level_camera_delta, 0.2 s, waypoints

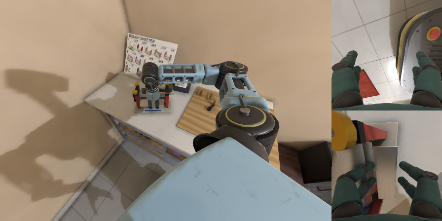R -64 468 431, -1 97 22, 2 22 -97, 48, tips 19 -32 130, 19 32 131, -19 32 131, -19 -32 131. L -237 981 -249, 0 100 0, 72 0 70, 112, tips 19 66 131, 19 -66 131, -19 -66 131, -19 66 131. Base. Head -44 52. Camera 1355, 0 78 62, 100 0 0

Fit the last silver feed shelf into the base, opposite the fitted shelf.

R500496500500500500501t500500500i500500500m500500500r500499500 L500500500 B500500500
